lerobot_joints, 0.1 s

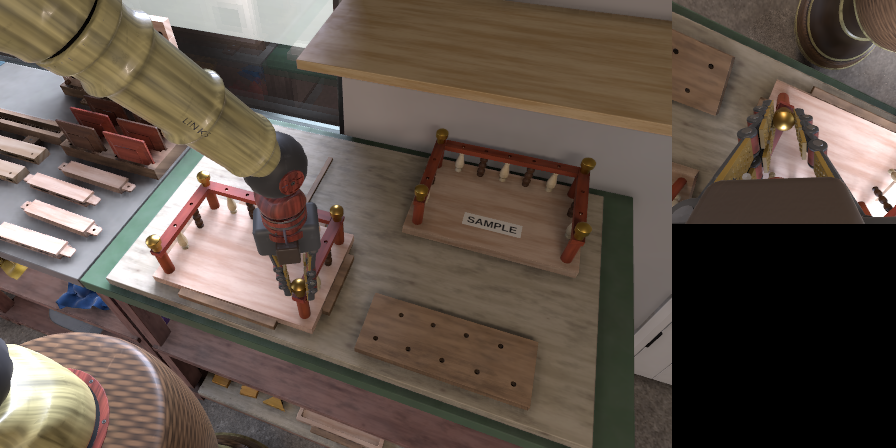R joints 46 -2 39 112 0 31 122, 316 -297 947, 0 0 -100, -20 98 0, 24. Torso joints 252. Camera -93 -439 1623, 62 11 -77, 11 -99 -5
{"j1.pos": 46.3, "j2.pos": -1.6, "j3.pos": 39.0, "j4.pos": 111.7, "j5.pos": 0.2, "j6.pos": 31.0, "j7.pos": 122.1, "grip.pos": 18, "t1.pos": 251.8}

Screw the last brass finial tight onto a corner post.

{"j1.pos": 46.2, "j2.pos": -1.8, "j3.pos": 39.1, "j4.pos": 111.9, "j5.pos": -0.1, "j6.pos": 30.5, "j7.pos": 150.4, "grip.pos": 27, "t1.pos": 251.8}
